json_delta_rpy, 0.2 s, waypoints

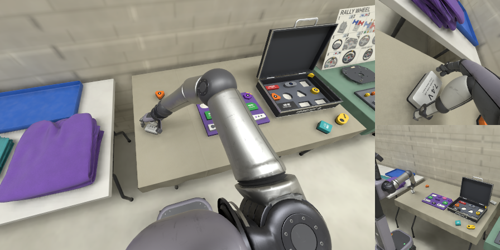R 543 66 33, -1 0 -100, 52 85 0, 81, tips 12 -8 104, 20 87 105, 5 87 105, -9 34 56. Base. Head -14 57. Camera 119 -18 662, 52 -13 -84, -25 -97 0

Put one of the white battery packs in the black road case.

{"arm": {"position": {"x": 0.9, "y": -1.0, "z": -9.5}, "rotation": {"roll": -0.1, "pitch": -0.3, "yaw": 0.0}, "thumb": {"thumb_x": 0.0, "thumb_y": -0.1, "thumb_z": 0.0}, "index": {"index_x": 0.0, "index_y": 0.2, "index_z": -0.1}, "middle": {"middle_x": 0.0, "middle_y": 0.2, "middle_z": 0.0}, "ring": {"ring_x": 0.0, "ring_y": 0.0, "ring_z": 0.1}}, "base": {"forward": 0.0, "left": -0.2, "turn_left": 0.0}}
